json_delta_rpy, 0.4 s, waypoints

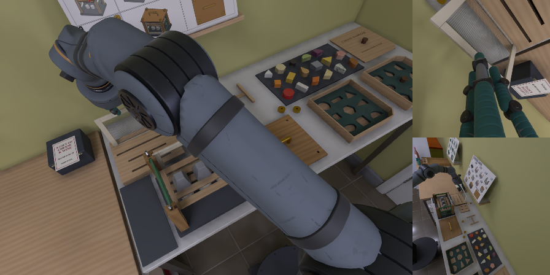R 730 331 193, 46 1 -89, -89 -1 -46, 24. Base. Camera 192 273 670, 53 -19 -82, -46 -89 -9

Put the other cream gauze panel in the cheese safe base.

{"arm": {"position": {"x": 11.1, "y": 0.3, "z": -28.8}, "rotation": {"roll": 0.1, "pitch": 0.8, "yaw": 0.5}, "grip": 0.31}}
